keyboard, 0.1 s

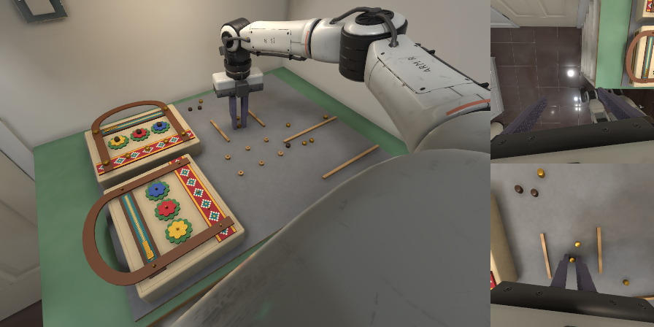R -19 466 583, 0 100 0, 95 0 31, 18. L -430 242 -44, 0 100 0, 75 0 66, 128. Base. Head -41 48. Camera 488, 0 75 67, 100 0 0

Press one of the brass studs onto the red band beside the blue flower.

R> x18
